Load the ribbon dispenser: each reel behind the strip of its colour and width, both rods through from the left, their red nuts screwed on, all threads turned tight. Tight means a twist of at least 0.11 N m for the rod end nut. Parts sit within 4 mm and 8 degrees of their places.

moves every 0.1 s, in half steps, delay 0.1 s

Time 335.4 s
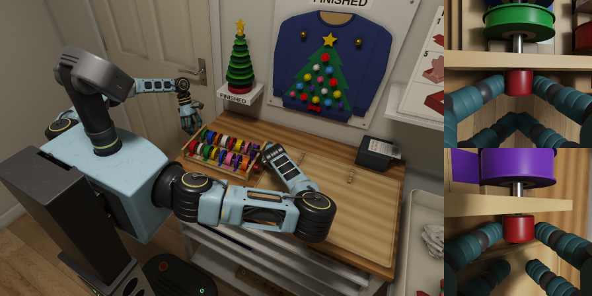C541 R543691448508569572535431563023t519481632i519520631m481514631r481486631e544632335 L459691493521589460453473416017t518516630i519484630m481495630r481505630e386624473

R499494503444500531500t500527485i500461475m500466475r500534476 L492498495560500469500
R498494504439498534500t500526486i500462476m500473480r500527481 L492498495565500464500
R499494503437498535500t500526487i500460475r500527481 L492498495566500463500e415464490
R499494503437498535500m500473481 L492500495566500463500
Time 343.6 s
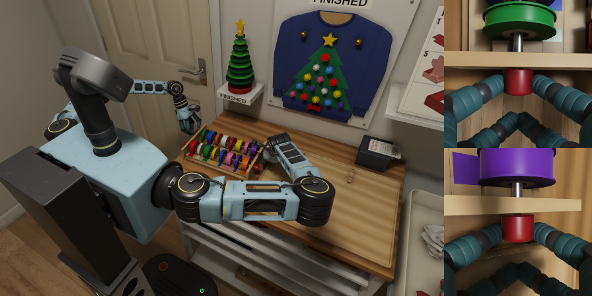C541 R543691448499583556541449576018t518483630i519518631m481505627r481495626e545627341 L459691493531593481453498412017t519516630i519483630m481495630r481505630e376621474

R499494503437498535500 L494500494566500463500
R499494503437500535500t500526487 L494500494566500463500
R500494504436500533500 L495500491565500464500
R500494504441500530500 L497500490558502465500
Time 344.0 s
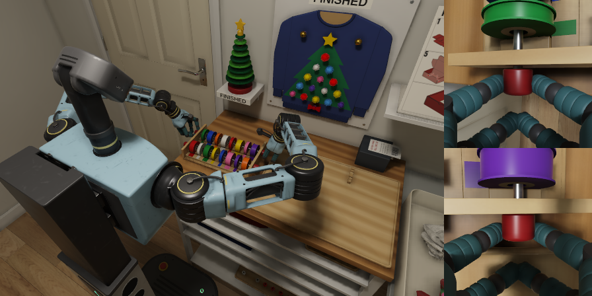C541 R542691448478596518547494588018t519483630i519518631m481505627r481495626e543625364 L459691493552583521458546422017t519516630i519483630m481495630r481505630e360617472

R499494503453500526500 L498500492550502470500
R497494502468500517500 L499498494536502478500
L498498497521500488500
hold
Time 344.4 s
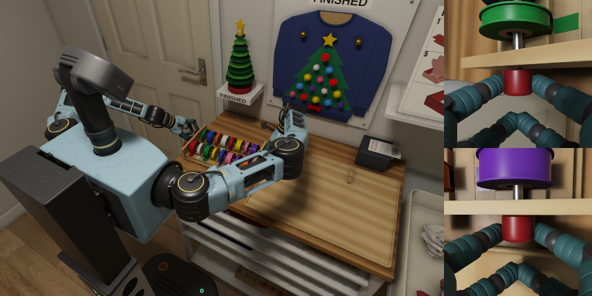C541 R542691449467594496546520587018t518483630i519518631m481505627r481495626e537627378 L459691493562568538465568435017t519516630i519483630m481495630r481505630e354623471

R498496497498500501500
hold
hold
L499498498
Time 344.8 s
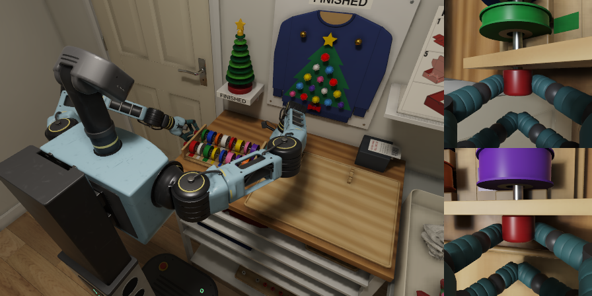C541 R542691448466594495546521586018t518483630i519518631m481505627r481495626e536627379 L459691493563568539465569436017t519516630i519483630m481495630r481505630e354624471

R498498497
hold
hold
hold
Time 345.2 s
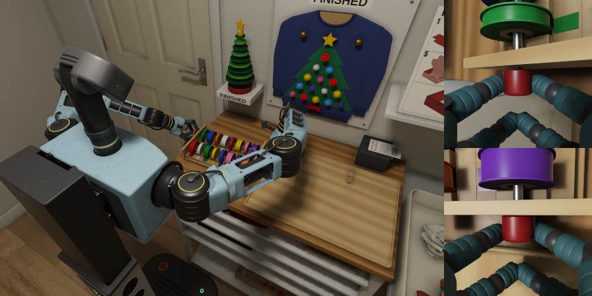C541 R542691448466594495546521586018t518483630i519518631m481505627r481495626e536627379 L459691493563568539465569436017t519516630i519483630m481495630r481505630e354624471

R497496499502500499500t500523490i500464479m500477485r500523485
R497494499505500497500t500510497i500483494m500490495r500510495 L500498500497500502500
R499494498514500492500t500499500i500501500m500501500r500499500 L500498500485500506500
R498496497526500485500t500497500i500503500m500504500r500496500 L501498502471498515500
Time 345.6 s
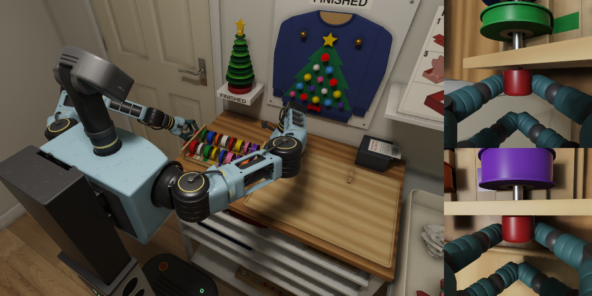C541 R542691448467595497546518587021t518482631i519519632m481506627r481494627e537626377 L459691493562569536464567434017t519516630i519483630m481495630r481505630e354623471

R499498494544502476500t500496500i500504500m500505500r500495500 L500498504454498525500e540458509
R498500492559502470500 L501496506441498533500
R497500490570500465500t500499500 L501496506428498539500
R495500491577500461500m500508502r500492502 L503496505420500541500
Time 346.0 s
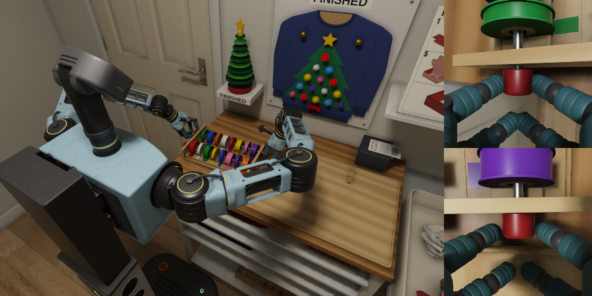C541 R543691448481596521547491588028t518479631i519522632m481510627r481490627e542625365 L459691493551584518457543420017t519516630i519483630m481495630r481505630e359617472

R493500492579500460500m500510503r500490503 L505498504415500541500
R490500494579500460500t501502501i500495500m500504504r500495504 L505498504415500541500
R488498496570498465500t501504501i500494500r500499503 L504498500424500536500
R488498496556496473500i500494499m500498501 L503498498440500529500
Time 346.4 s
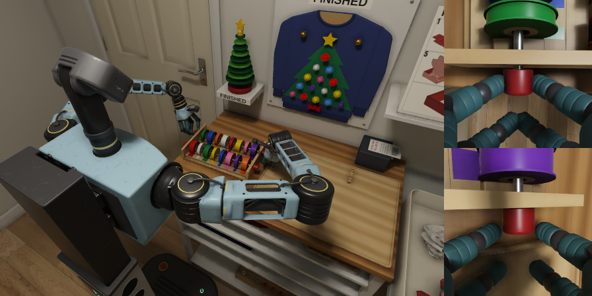C541 R543691448503580560540443572025t518480631i519521632m481517631r481482630e545627343 L459691493528593475453490412017t519516630i519483630m481495630r481505630e374620474

R490498494530496487500t500503500i500499499m500497500r500504500 L502498496470500513500
R493496497501498502500t500509496i500485494m500487495r500512495 L497498495500500500500
R497496499473500514500t500519491i500470485m500473486r500526486 L494498494531498486500
R498496504453500523500t500527485i500459474m500465475r500535476e507472559 L492498495550498475500
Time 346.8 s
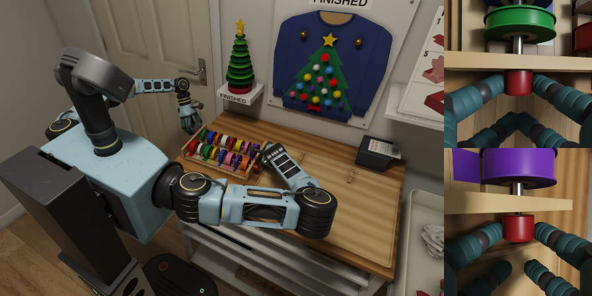C541 R543691448506572570535433565020t519482631i519518631m481506627r481493627e545629337 L459691493523590463454477414017t519516630i519483630m481495630r481505630e383623474

R498494504443500529500m500473480r500527481 L493498497560498469500
R498494504439498534500t500526486i500459474 L492498495565500464500
R499494503437498535500t500526487 L494498494566500463500
R499494503437498535500 L494500494566500463500
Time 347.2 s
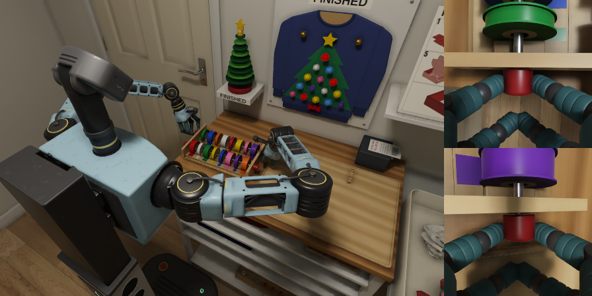C541 R542691448494589546544461581018t519484630i519518631m481504626r481495627e545625346 L459691493538592493453512412017t519516630i519483630m481495630r481505630e371618474

R500494504436500533500 L494500494566500463500
R500496504436500533500 L495500491565502464500
R499496503445500528500 L497500490558502468500
R498496501456500524500t500522489i500463479m500477485r500523485 L498500492545502473500
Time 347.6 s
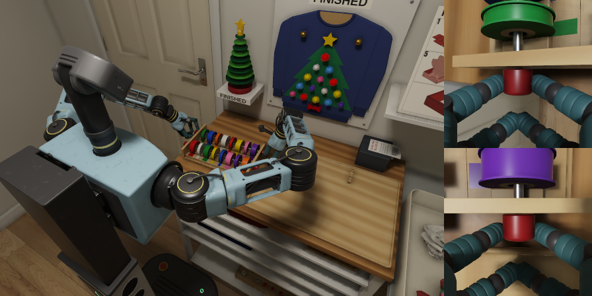C541 R542691448474596511547502588018t519483630i519518631m481504626r481495627e542625366 L459691493555579527460553426017t519516630i519483630m481495630r481505630e360616472

R498496501473500514500t500510497i500483494m500490495r500510495 L499498494529500483500
R497498499t500499500i500501500m500501500r500499500 L499498494514500492500t499476488i501539474
R496498498506502494500t500498500i500503500m500503500r500497500 L498498497495500503500
R497498495521502488500t500497500i500504500m500504500r500496500 L499498498478500511500
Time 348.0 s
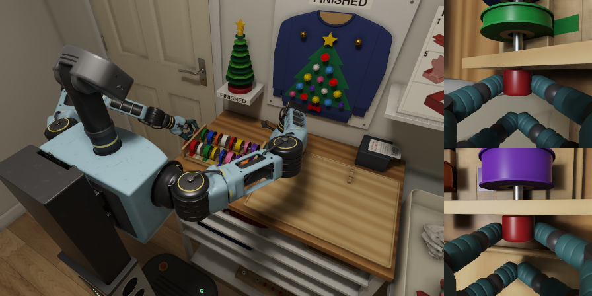C541 R542691449467594497546519587023t519481631i519520631m481507627r481492627e537626377 L459691493562569537465567434017t518516630i519483630m481495630r481505630e355622471

R498500492538502477500e537482417 L498498501459500522500e536454506
R499500491553500471500 L498496504446500530500e545468508
R497500490566500466500i500499500m500504501r500496501 L500496504434500537500e556490511
R495500491573500463500i500499500m500509502r500492502 L502496503424500541500
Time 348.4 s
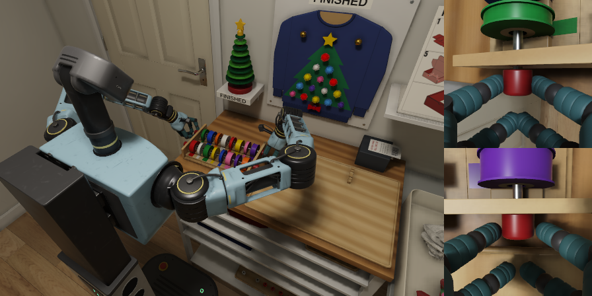C541 R543691448480596518547493588027t519479631i519523631m481509627r481490627e542624366 L459691493552583520458545421017t518516630i519483630m481495630r481505630e359617472

R493498492577500461500t500499500i500499500m500510503r500491503 L501498502416500543500
R491500493579498460500i500501500m500509503r500492503 L501498502413500542500
R490498494573498463500t500504500i500495500m500500502r500500502 L502498499420500538500
R488498496561498470500t500504500m500498501 L502498499434500530500
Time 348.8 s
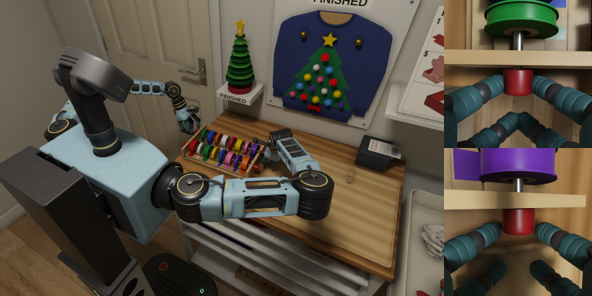C541 R543691448502581558540446574027t519478631i519522631m481519630r481481630e545625345 L459691493529593478453494412017t518516630i519483630m481495630r481505630e373619474

Rm500496501 L501498497460500519500
R492496498508498498500t500499500i500500499m500496500r500504500 L500498496490500503500
R497496499481498511500t500509497i500484494m500486495r500514495 L497498495522500489500
R499496503459500522500t500520491i500469484m500473484r500527485 L495498496545500478500
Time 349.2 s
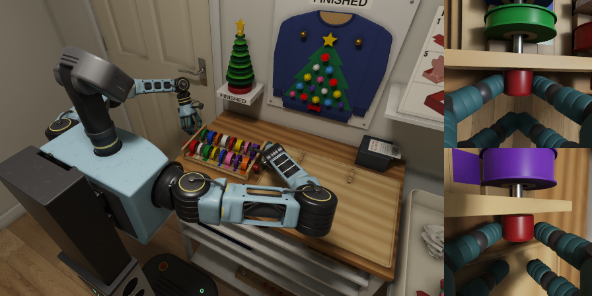C541 R542691448507571571535432565022t519481631i519519631m481512630r481487630e545627337 L459691493522590462455474415017t518516630i519483630m481495630r481505630e384624474

R499496503445500528500t500528486i500460476m500466476r500534477 L492498495559500470500
R498494504440498531500m500474481r500526481 L492498495565500464500e402462496
R498494504436498533500i500461476m500474482r500526482 L492498495566500463500
R499494503437498535500 L494500494566500463500
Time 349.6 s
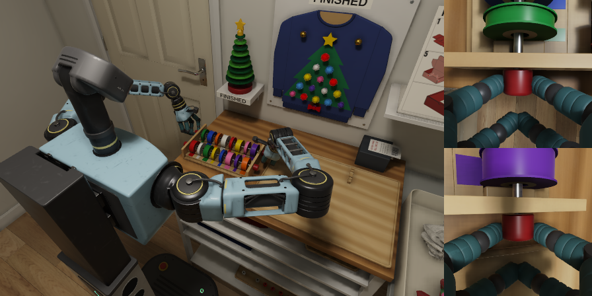C541 R542691448495588548543459580019t519483630i519518630m481505626r481495626e545624346 L459691493536593490453509412017t518516630i519483630m481495630r481505630e372619474

R500496504437500535500 L493500492566502463500
R500496504436500533500 L495502491566502463500
R500496504441500530500 L497500490559504467500
R499496503452500524500 L497500490548502471500
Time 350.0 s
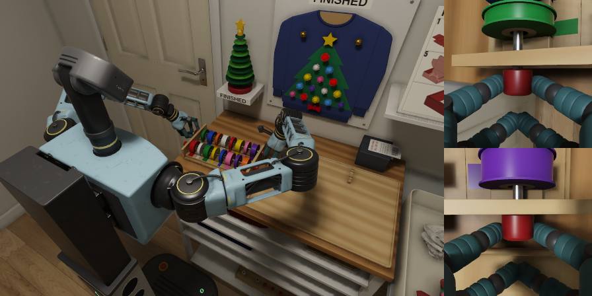C541 R542691449476596514547499588019t519483630i519518630m481505627r481495626e543623364 L459691493554580525459551424017t518516630i519483630m481495630r481505630e360616472

R498496501466500518500 L498500492534502479500
L499498494521500488500
hold
hold
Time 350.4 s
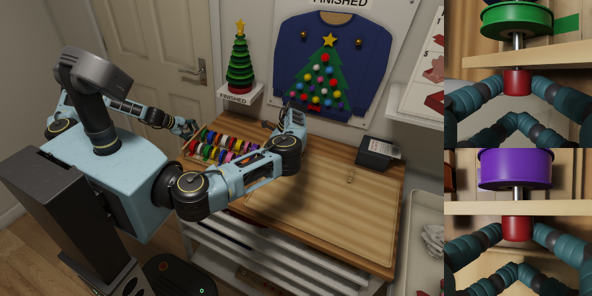C541 R542691449466594496546520586019t519483630i519517630m481505627r481495626e537625379 L459691493562568538466568435017t518516630i519483630m481495630r481505630e355622471

hold
hold
Rt500520491i500469484m500480487r500520487 L498498497500502500500
R498498497503500498500t500507497i500489496m500493496r500507496 L498498497497502502500
R497498495514500492500t500499500i500501500m500501500r500499500e514488473 L498498497486502508500e507494500
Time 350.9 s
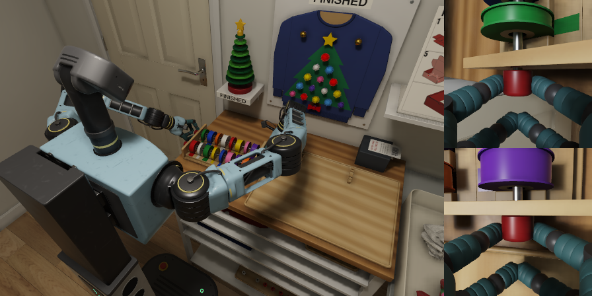C541 R542691449467594496546520586019t519482630i519518631m481505627r481495627e537625379 L459691493563568538466568435017t518516630i519483630m481495630r481505630e354623471

R497498495526500485500t500497500i500503500m500503500r500497500 L499498498473500514500e526462505
R498498492544500476500t500497500i500503500m500503500r500497500 L498498501454500525500e545452508
R497500490559500470500 L499496503441498533500
R497498490570500465500 L500496504429500540500
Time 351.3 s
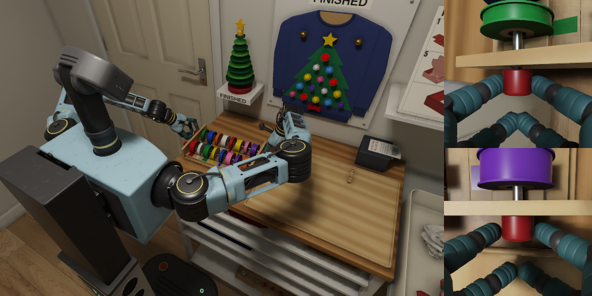C541 R543691448479596516547496588026t519479630i519521631m481508627r481491627e542622365 L459691493553582522459548422017t518516630i519483630m481495630r481505630e360616472

R493500492575500462500m500509502r500491502 L502496503421500543500
R492498495579500460500t500500501m500511503r500489503 L502498503415502541500
R491498496579500460500t500501501i500497500m500504504r500496504 L503498501414500540500
R488498496568498466500t500508501i500496500m500501503r500499503 L502498499424500536500
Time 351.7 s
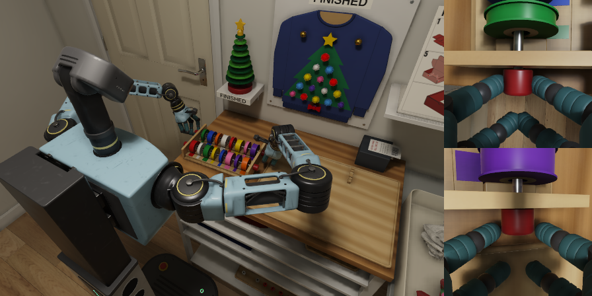C541 R543691448498586552542454578027t519478630i519522631m481516629r481484629e545623348 L459691493533593486453504412017t518516630i519483630m481495630r481505630e370617474

R487498494556496473500t500504500i500496500 L502498499440500529500
R488498496528496488500t500499500i500499500m500498500r500503500 L501498497469500514500
R495496499501498502500t500507497i500486495m500488495r500512495 L499498494499500498500
R498496501473500514500t500518492i500471486m500473486r500526486e506474538 L495498496530500484500
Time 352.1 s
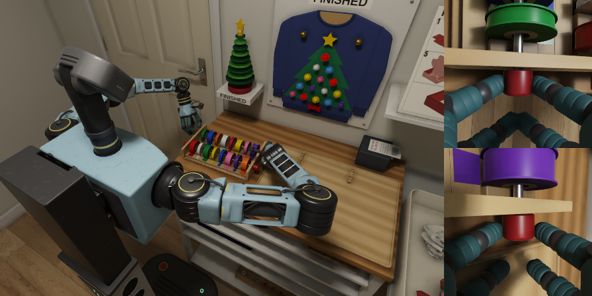C541 R542691448508568573533429562024t519480631i519520631m481515631r481485631e545627336 L459691493520588458455470416017t518516630i519483630m481495630r481505630e386624473

R499496503453500523500t500528485i500461475m500464475r500535475 L492498495550500475500
R499494503443500529500t500527486i500462476m500472480r500527480 L492498495562500468500
R499494503438500532500i500462476r500527481 L492498495566500466500
R499494503437500535500 L494498494566500463500
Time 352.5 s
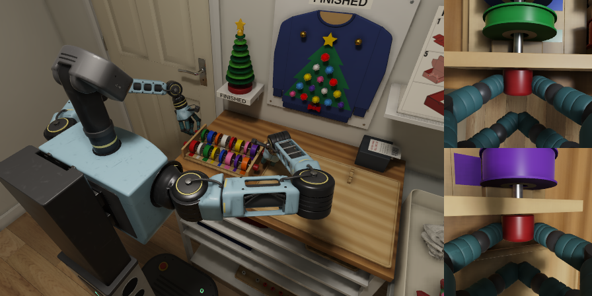C541 R542691448498584554542452577019t519483630i519518630m481505627r481495627e545623344 L459691493533593484453501412017t518516630i519483630m481495630r481505630e375619474

R500494504435498536500 L494500494566502463500
R500494504435498536500 L493502492566502463500e435498488
R500496504436500533500 L495502491565502464500e443528490
R499496503445500528500 L495500491558502468500
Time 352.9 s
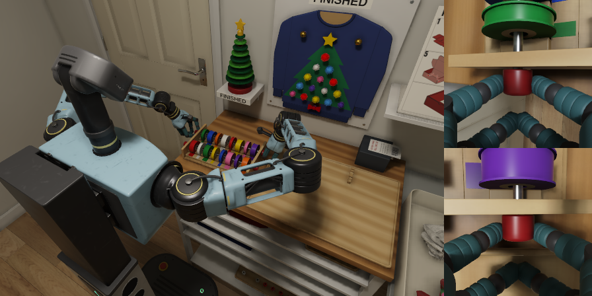C541 R542691449479596520547492588019t519483630i519518630m481505627r481495627e544621361 L459691493551584519458544421017t518516630i519483630m481495630r481505630e362615472

R498496501456500524500t499522490i500466481m500476484r500523485 L498500492546502472500
R497496499471500515500t500510496i500484494m500489494r500510494 L499498494529502483500
R496496498488500507500t500499500i500501500m500501500r500499500
R498498497507500496500t501497500i500503500m500503500r500497500e505490492 L498498497495500503500e496506498
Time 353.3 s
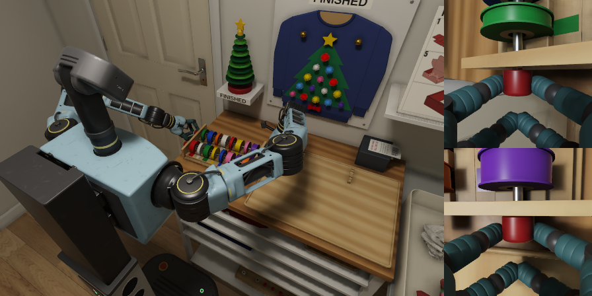C541 R542691449467594497546519587020t519482630i519518630m481505627r481494627e537624378 L459691493562569537465567435017t518516630i519483630m481495630r481505630e355622471

R497498495522500487500t500497500i500504500m500504500r500497500 L499498498479500512500
R498498492539500476500i500502500 L498498501459500522500e535452507
R497500490554500470500 L499496503442500532500
R497498490567500464500t500501500m500507501r500494501 L500496504429500538500
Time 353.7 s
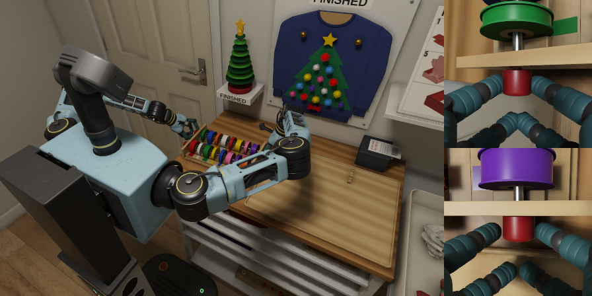C541 R542691449475596510547503588027t519479630i519522631m481509627r481491627e540621372 L459692493556578527460554426017t518516630i519483630m481495630r481505630e356620471

R495498491575500462500t500500501m500510503r500490503 L502496503422500542500
R492498495577500461500t500499501m500510503r500490503 L502498503416500543500
R489498497579498460500m500505503r500494503 L501498502413500542500
R486498497572498464500t500504501i500496501m500499502r500501502 L502498499422500537500
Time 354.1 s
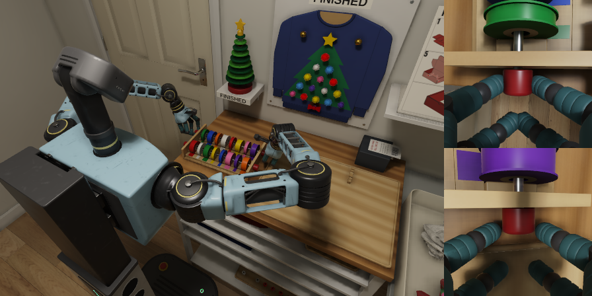C541 R543691448500584554541450576027t519478631i519522631m481519630r481482630e545622345 L459691493531593483453499412017t518516630i519483630m481495630r481505630e374618474

R486498497560496471500m500497501 L502498499436500529500
R488498496536496486500t500505500i500496500m500495500r500504500
R493496497506498499500t500502499m500498499r500501499 L498498497494500501500
R497496499478500513500t500513494i500481492m500483492r500517492 L495498496525500487500
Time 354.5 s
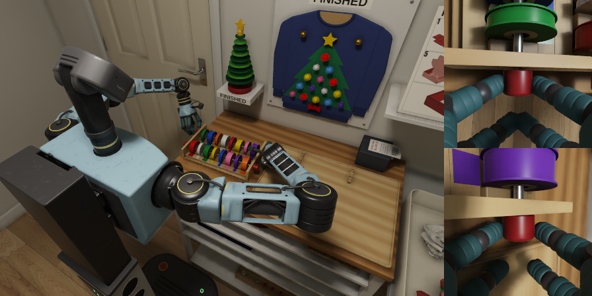C541 R542691448508568573533429562023t519481632i519520632m481515631r481484631e545626337 L459691493520588458455470416017t518516630i519483630m481495630r481505630e386624473

R499496503457500521500t500522489i500467482m500470483r500530483 L494498494547500477500
R499496503445500528500t500527486i500460475m500466477r500534477e501460576 L494498494560500469500
R498494504438498532500m500474481r500526482 L494498494566500466500
R499492505437498535500t500526486i500460475m500474481r500526482 L494498494566500463500
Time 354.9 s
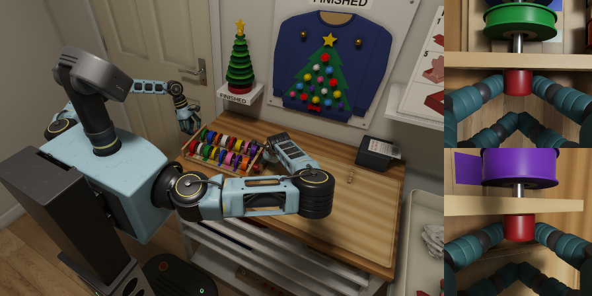C541 R542691448497586551542455579019t519484630i519518631m481505627r481495626e545620347 L459691493534593487453505412017t518516630i519483630m481495630r481505630e372618474

R499492505437500535500 L494500494566500463500
R500494504437500535500 L494500494566502463500
R499496503436500533500 L495500491565502464500
R499496503443500529500 L497500490558504465500
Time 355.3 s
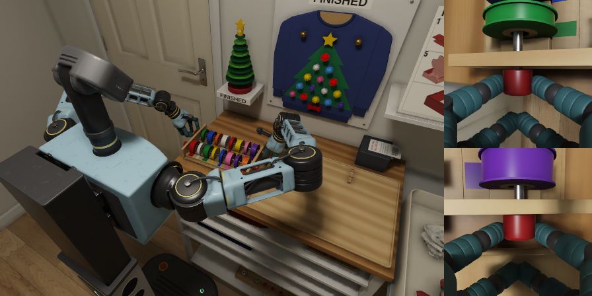C541 R542691448480596522547490588018t519484630i519518631m481505627r481495626e544619360 L459691494550585518458542420017t518516630i519483630m481495630r481505630e363615472

R498496504453500526500 L497500490548502471500
R497498502468500517500 L498498492534502479500
hold
Lt501476488i499539474
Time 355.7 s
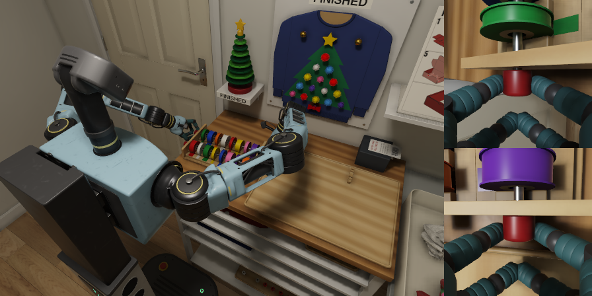C541 R542691449467594497546519587018t519483630i519518631m481505627r481495626e537622378 L459691493562569537465567435017t518516630i519483630m481495630r481505630e355621471

Li499539474
Li499539474
Li499539474
Li499539474
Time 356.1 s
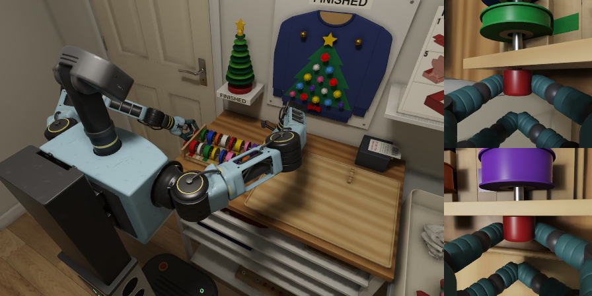C541 R542691449466594496546520586018t519484630i519519631m481505627r481495626e536623380 L459691493563568539466569436017t519516630i519483630m481495630r481505630e354622471

Li499539474
Li499539474
hold
Rt500516493i500473487m500483490r500517490
Rt500503499i500495499m500497499r500503499
R496498498502500499500t500498500i500502500m500502500r500498500 L500498500495500503500
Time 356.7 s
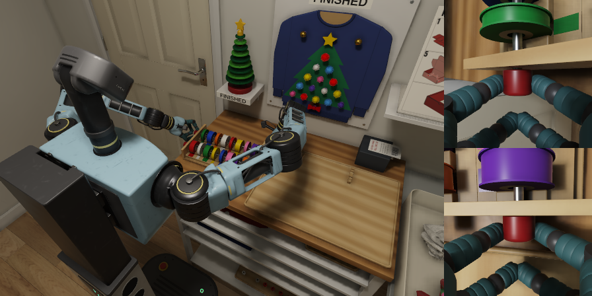C541 R542691449466594496546520586019t519483630i519519631m481505627r481495627e536622380 L459691493563568538465569436017t519516630i519483630m481495630r481505630e354622471

R496498498503500498500t500497500i500504500m500504500r500497500 L501498502483500510500
R498498497505500497500t500497500r500497500 L501498502466498518500e529460506
R501500497509500495500 L501496506449498528500e545466508
R500500496512500493500i500500499m500507501r500493501 L501496506435498536500
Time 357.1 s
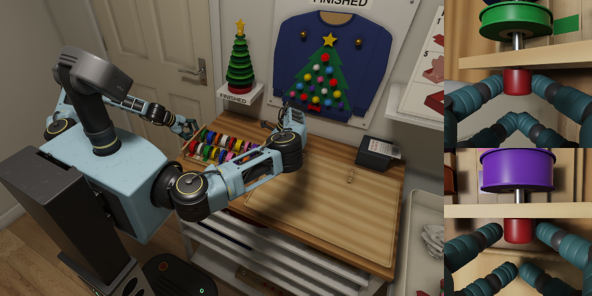C541 R542691449467595498546518587027t519480630i519523631m481509627r481491627e537622379 L459691493558576530461558428017t519516630i519483630m481495630r481505630e356619471

R500500496514500492500i500499500m500507502r500493502e512484474 L502496503424498541500
R499500498514500492500 L503496505417500540500
R497500499515500494500r500497501 L505498504415500541500
R497498499515500494500t500503501i500501500m500500503r500500503 L504498502416500539500
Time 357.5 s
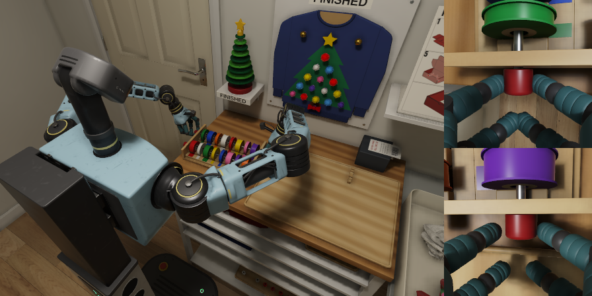C541 R542691448472596506547508588027t519479630i519523631m481515629r481485629e539620373 L459692493534593488453506412017t519517630i519484630m481495630r481505630e371618474

R496498498513500495500i500501500m500500502r500500502 L503498501429500533500
R496498498510500494500t500503501m500499502r500501502 L502498499445498526500
Rt500505500m500496500r500504500
Rt499500500m500495500 L500498496486498508500
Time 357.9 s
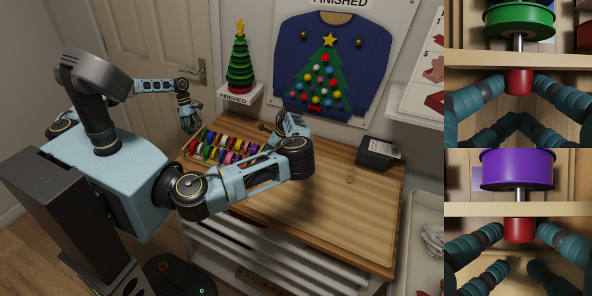C541 R542691449475596512547501588025t519482631i519524631m481514631r481486631e541619368 L459691493519588456455468417017t519517630i519484630m481495630r481505630e388625473

Rt500499500m500495500r500505500
Rm500496500r500504500
Rm500495500r500504500
R499498498m500495500r500505500
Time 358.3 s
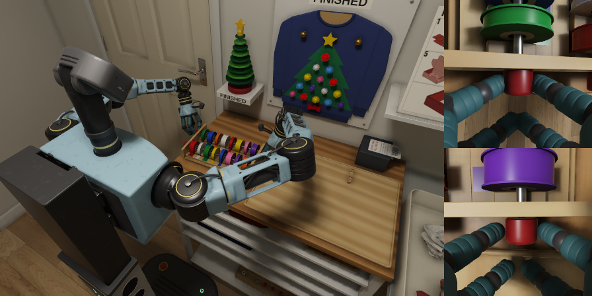C541 R542691449476596513547500588026t519482631i519524631m481510631r481490631e541619368 L459691493518587454456466417017t519517630i519484630m481495630r481505630e389625473

Rm500495500
Rt500502500i500499500m500499500r500501500
Rt500513495i500481494m500484491r500516491
Rt500506500i500495500m500497500r500503500
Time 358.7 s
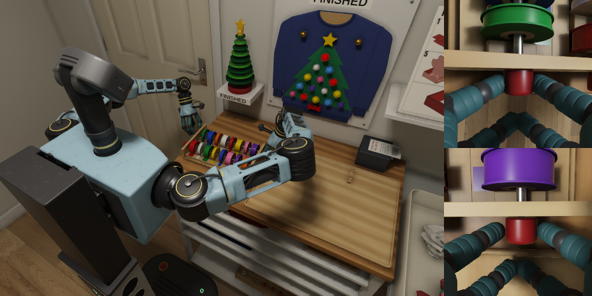C541 R542691449476596513547500588022t519484631i519522631m481506631r481493631e541619368 L459691493518587455456466417017t519517630i519484630m481495630r481505630e389625473

Rt500505499i500493498m500492497r500508497
Rt500515494i500477491m500477487r500522488
Rt500524486i500462479m500465473r500535474
Rt500526484i500460476m500463469r500537470
R499500498i500459476m500463470r500537470
Rt500524487
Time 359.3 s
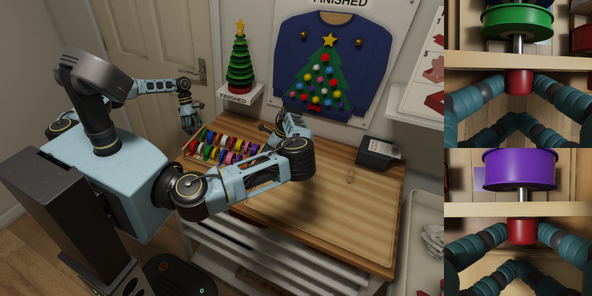C541 R542691449476596513547500588018t519487630i519522631m481504631r481495631e541619368 L459691493518587455456466417017t519517630i519484630m481495630r481505630e389625473

Rt500521489i500462479m500466474r500534474
Rt500518492i500467484m500470479r500530480
Rt500520490i500463480m500467475r500533476
Rt500523488i500460477m500464472r500536472
Rt499525487i500459475m500463470r500537470
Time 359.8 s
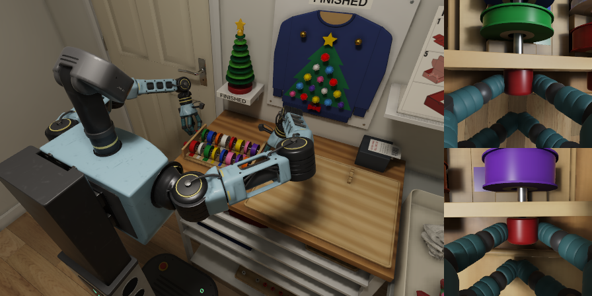C541 R542691449476596513547500588019t519487630i519521631m481504631r481495631e541619368 L459691493518587455456466417017t519517630i519484630m481495630r481505630e389625473

L496498498507500496500
L496498498517500490500
Rt500524487 L495498499535500481500
L493498497552500474500
L492496495562500468500
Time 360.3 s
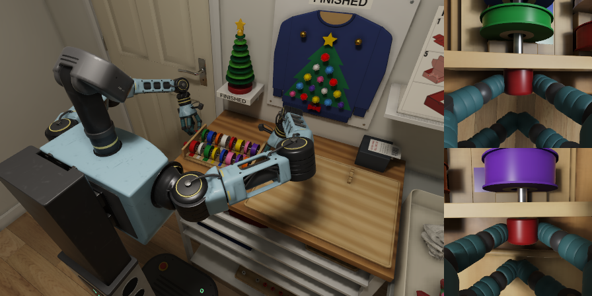C541 R542691449475596513547500588018t518487630i519521631m481504631r481495631e541619368 L459692493524591466454480414017t519517630i519484630m481495630r481505630e380622474

L494498494565500464500
R501500497 L494498494558500465500
L496498493550500470500
L496498493534500479500
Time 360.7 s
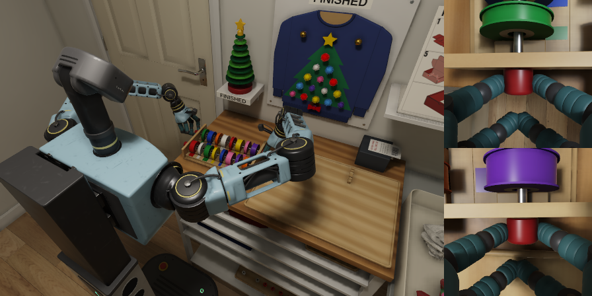C541 R541691449475596513547500588018t519487630i519521631m481504631r481495631e541619368 L459691493541591499454520414017t519517630i519484630m481495630r481505630e365617473

hold
L498496497
Le500496500
hold
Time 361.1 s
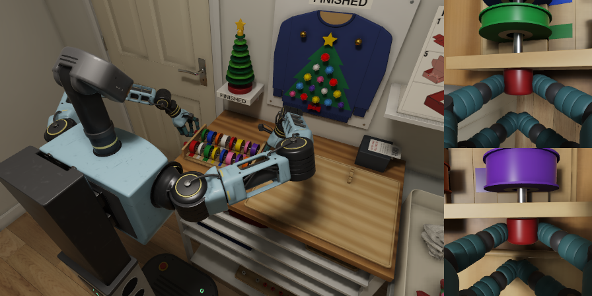C541 R542691449476596513547500588018t519487630i519521631m481504631r481495631e541619368 L459691493547588509455533417017t519517630i519484630m481495630r481505630e363616473

hold
hold
Rt500523489i500460477m500465472r500536473 Lt499475487i501538475
Rt500511495i500479492m500481489r500519489
Rt500499500i500501500m500501500r500499500
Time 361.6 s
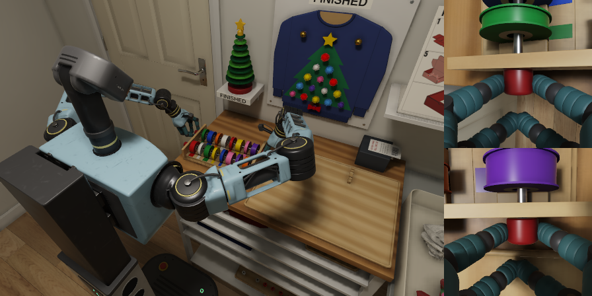C541 R542691449476596513547500588019t519486630i519521631m481504631r481495631e541618368 L459691493547588509455533417017t519517630i519484630m481495630r481505630e363615473

Rt500498500i500502500m500502500r500498500
Rt500497500i500504500m500504500r500496500
Rt500492500i500507500m500514500r500486500
Rt500490501i500508500m500515500r500486500
